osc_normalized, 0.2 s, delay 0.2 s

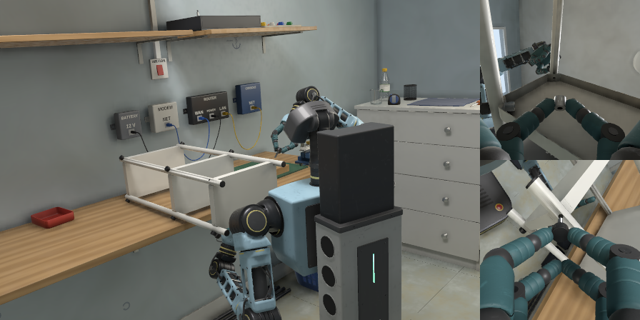R 325 -30 1010, -12 66 -74, 49 69 54, 12, tips 19 -14 131, 19 15 131, -19 8 128, -19 -4 128. L 328 133 830, 16 -49 85, -15 84 52, 112, tips 19 90 116, 19 -92 115, -19 -12 131, -19 13 130. Base. Camera -996 767 1346, 88 -42 -23, -45 -89 -8

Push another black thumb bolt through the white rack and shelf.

[0.000, 0.000, 0.000, 0.000, 0.000, 0.000, 1.00, 0.000, 0.000, 0.000, 0.000, 0.000, 0.000, 0.000, 0.000, 0.000, 0.000, 0.000, 0.000, -0.001, -0.069, 0.135, -0.061, -0.099, -0.014, -1.00, 0.000, 0.000, 0.000, 0.000, 0.000, 0.000, 0.000, 0.000, 0.000, 0.000, 0.000, 0.000, 0.000, 0.000, 0.000]
